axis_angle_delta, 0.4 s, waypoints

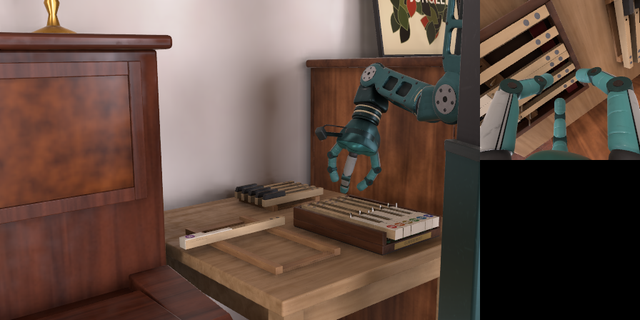R 360 145 95, 31 15 -94, 87 -45 21, 43, tips 0 -20 152, 30 17 152, -30 17 153. Base. Camera -845 481 371, 98 -7 -17, -8 -100 -2

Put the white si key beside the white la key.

position: -1.0 4.5 0.7; rotation: 0.00 -0.44 0.90 49.0; thumb: 0.0 0.0 0.0; index: 0.0 0.1 0.0; middle: 0.0 0.0 0.0
base: 0.0 0.0 0.0
